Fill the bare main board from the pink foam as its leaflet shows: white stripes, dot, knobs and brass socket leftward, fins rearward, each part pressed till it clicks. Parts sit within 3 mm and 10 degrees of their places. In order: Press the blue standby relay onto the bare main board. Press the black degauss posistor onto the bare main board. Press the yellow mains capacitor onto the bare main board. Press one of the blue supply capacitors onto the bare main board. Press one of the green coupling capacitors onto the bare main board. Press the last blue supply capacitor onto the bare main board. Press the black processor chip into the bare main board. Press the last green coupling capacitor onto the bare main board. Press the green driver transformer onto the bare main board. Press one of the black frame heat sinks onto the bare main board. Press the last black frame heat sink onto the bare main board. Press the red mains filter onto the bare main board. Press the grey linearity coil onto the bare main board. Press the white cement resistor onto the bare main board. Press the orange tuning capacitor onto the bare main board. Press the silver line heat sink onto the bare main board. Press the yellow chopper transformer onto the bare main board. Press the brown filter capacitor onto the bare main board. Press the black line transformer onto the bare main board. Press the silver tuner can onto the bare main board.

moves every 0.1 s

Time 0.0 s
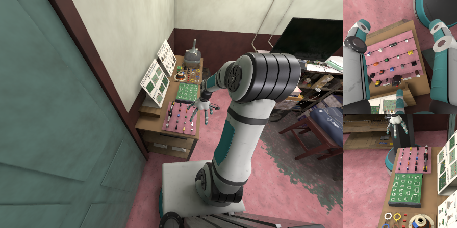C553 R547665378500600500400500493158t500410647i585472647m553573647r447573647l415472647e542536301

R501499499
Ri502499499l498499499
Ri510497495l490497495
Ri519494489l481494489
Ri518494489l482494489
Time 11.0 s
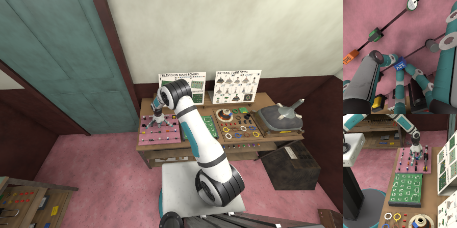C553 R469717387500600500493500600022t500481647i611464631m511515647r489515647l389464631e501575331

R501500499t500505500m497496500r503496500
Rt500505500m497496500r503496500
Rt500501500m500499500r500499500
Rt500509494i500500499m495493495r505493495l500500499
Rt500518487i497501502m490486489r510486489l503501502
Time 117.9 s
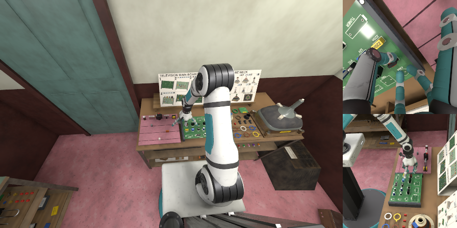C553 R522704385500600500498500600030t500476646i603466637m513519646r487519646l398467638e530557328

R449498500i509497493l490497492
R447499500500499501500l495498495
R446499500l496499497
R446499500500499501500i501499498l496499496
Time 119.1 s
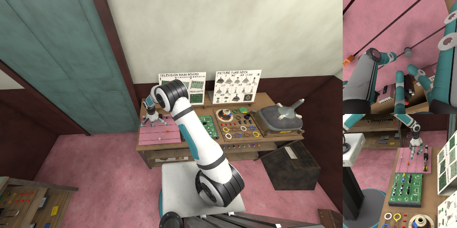C553 R456710386501600500493501600031t500476647i611464631m514519646r486519646l387464629e496574328

R488505500
R496501499
Ri502499498
hold
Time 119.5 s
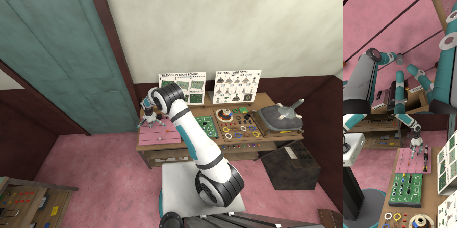C553 R452712386500600500493500600031t500476647i612464630m514519646r486519646l387464629e494577328

hold
R501503499t500503500i500500499m498498500r501498500
R501508499t500505500i499500500m497497500r502497500
R501510499t500505500
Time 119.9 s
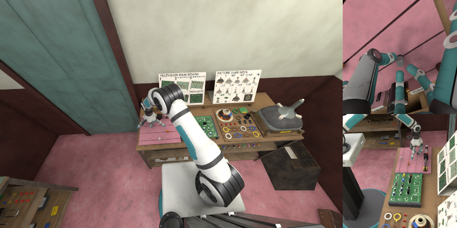C553 R452714386500600500493500600028t500478647i612464629m513518646r487518646l387464629e494578328

R501507499t500505500m497496500r503497500
R501504499t500505500i501500500m498496500r503497500
Rt500505500m498496500r503497500
R501499499t500505500m497496500r502496500
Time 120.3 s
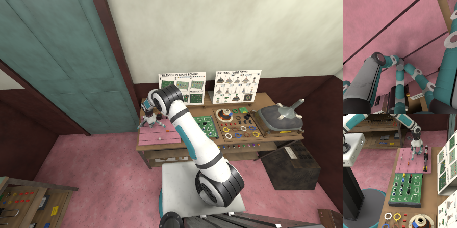C553 R452716386500600500493500600017t500485647i614463628m510514646r490515646l387464629e493579329

Rt500505500m497496500r502496500
Rt500500499m499500500r502496500
Rt500499499m500500499r503496500
Rt500507497m497495497r502497498
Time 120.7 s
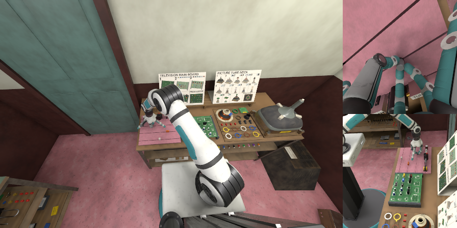C553 R452716386500600500493500600014t500485647i613463629m509513647r491511647l387464629e493579329

Rt500517491i497501503m492488493r507491493l505501504
R501498499t500521488i494502506m489485490r509488490l506502505
R501496499i493502506l506502505
R501491499i493502506l506502505
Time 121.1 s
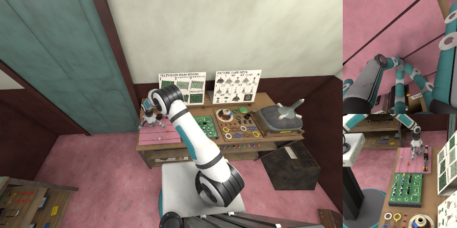C553 R452716386500600500493500600010t500488647i609465632m508512647r492511646l391465633e493579329

R503483499i494502505l506502505
R508475498i494502505m491485490l506502504
R519469497l506502504
R531469494t500518489l506502504
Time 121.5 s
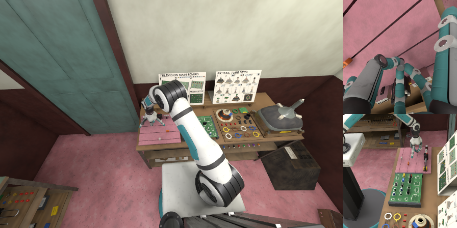C553 R455708386500600500493500600010t500488646i602467638m508512647r492510646l398467638e497571326

R542474492l507502504
R550481491t500520487m489483489r510486490l507502504
R553489491t500522486i499500501m489482488r510486489l507502504
R553496490l506502503
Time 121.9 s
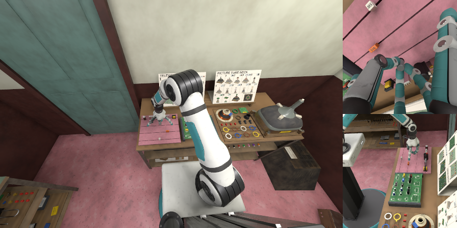C553 R473699383500600500493500600010t500488646i601467640m508512647r492510646l406469642e508559323

R553499490m489482487r511485488
R553499490t500523484m488481486r511484487
R553499491t500524483m487480485r512483486
R554499490
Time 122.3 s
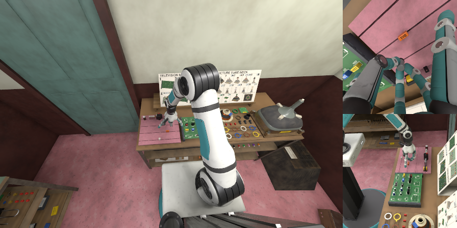C553 R498699378499600500493500600010t500488647i598468641m508512647r493510646l411471645e519553322

R554499490
R553499490
R553499490
R553499491
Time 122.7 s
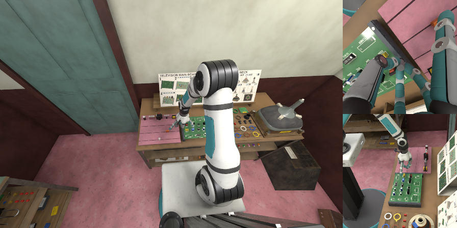C553 R517699375499600500493500600009t500488647i598468641m508512647r493510646l411471645e530550321

R553499490
R553499490
R553499490
R553499490m488479485
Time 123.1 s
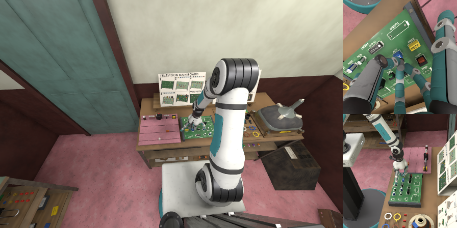C553 R542699370499600500493500600009t500488647i598468641m508512647r493510646l411471645e541548319

R553499490
R553499491
R553499491
R553500491
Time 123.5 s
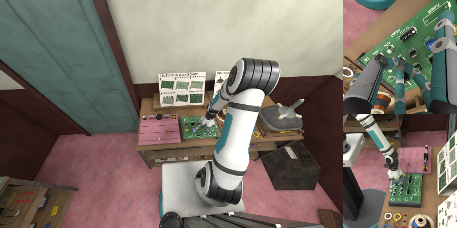C553 R565698366499600500493500600009t500488647i598468641m508511647r493510646l411471645e553547317

R551501491
R546504491
R535510493
R523515496
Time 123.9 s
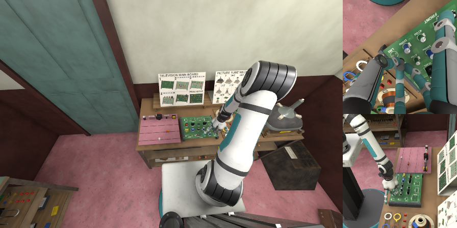C553 R584701363499600500493500600009t500488647i598468641m508511647r493510646l411471645e563550317

R511518498
R504517499
R500512498
R500506498
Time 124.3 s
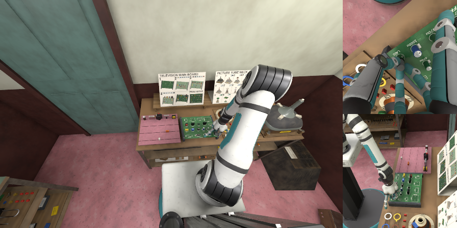C553 R587708363500600500493500600009t500488647i598468641m508511647r493510646l411471645e567555321

hold
hold
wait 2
R499500500
Rt501524483m488478484r512484487
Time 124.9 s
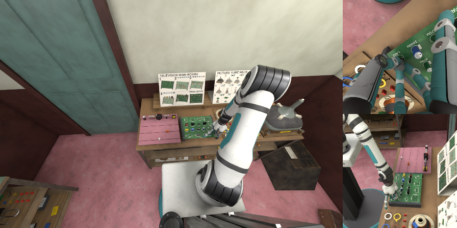C553 R586709363500600500493500600009t500488647i598468641m508511647r493510646l411471645e567555321

R499499499
R499499499
hold
hold
R501500499
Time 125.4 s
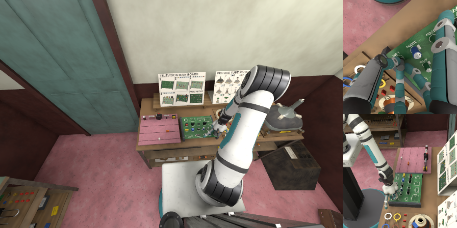C553 R586709363500600500493500600009t500488647i598468641m509511647r493510646l411471645e567555321

R501501498
R500503498
R500504499
R500505499
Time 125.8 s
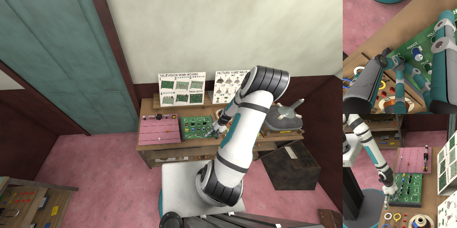C553 R586710362500600500493500600009t500488647i598468641m509511647r493510646l411471645e567556322

R500505499
R500506499
R500508499
hold
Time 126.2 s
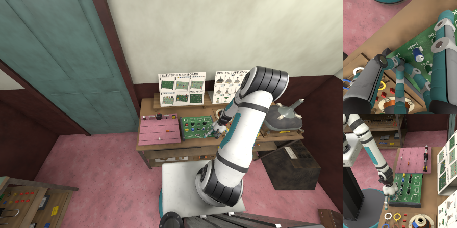C553 R587711363500600500493500600009t500488646i598468641m509511646r493510645l411471645e568557323

Rt500525482m486481485r512483487
R500502499
R500498499
R500498499
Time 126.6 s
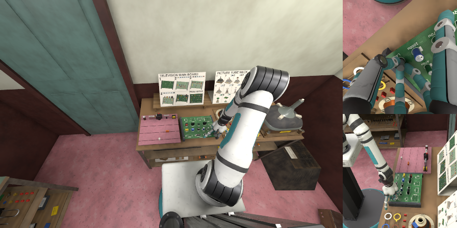C553 R586710362500600500493500600009t500488646i598468641m508512646r493510646l411471645e567556322

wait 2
R500498500t500513492m493490493r507491493
R500497500t500499500i501500500m500499500r500499500
Rm500501500r500501500
R500496499m500501500r500501500
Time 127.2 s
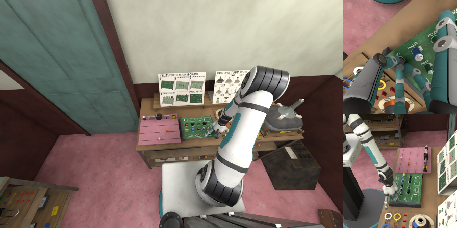C553 R586710362500600500493500600013t500486647i598468641m509513647r492511647l411471645e567556322

R500494499t500501499m500501499r500501499
R500492499t500500499i499500501r499501499
R499487499t500496499i500500501m503503499r497504499l498500499
R497484499t500491499i507498495m505506500r495506501l489496494
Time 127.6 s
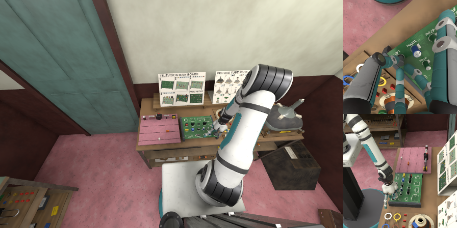C553 R586707362500600500493500600016t500485646i599468641m510514646r491513645l411471645e566554320

R489486498t500493500m504504500r496505501l484495491
R480491498i512496491l485495490
R465495497l488496491
R454498496i507498494l491497493
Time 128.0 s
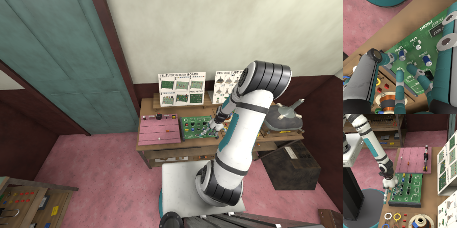C553 R578703362500600500493500600028t500478646i608465634m513518646r487518646l394466635e560550318

R447499494
R445499494i503499497l496499497
R445499494i502499498
R445500494
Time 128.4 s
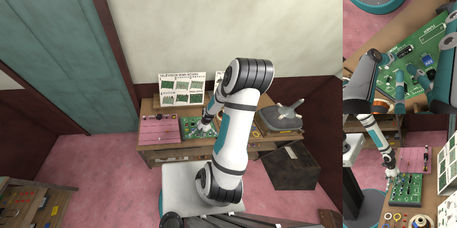C553 R552703359501600500493500600028t500478647i611464631m513518646r487518646l388464630e548547318

R445500495i502499498
R445499495
R445499494
R445499495
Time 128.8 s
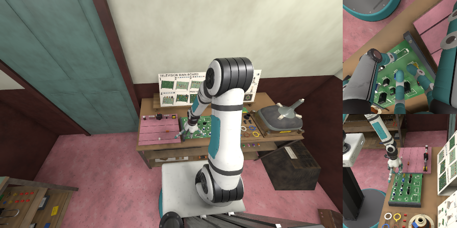C553 R529703358501600500493500600028t500478647i613463629m513518646r487518646l388464630e535546318

R444500495
R444500495
R445499495
R446499495
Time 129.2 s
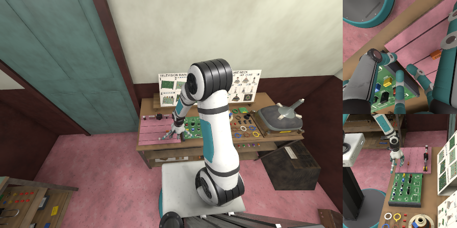C553 R505703356501600500493500600028t500478647i613463629m513518646r487518646l388464630e521547316

R445500495
R445502495
R446507496
R450512496
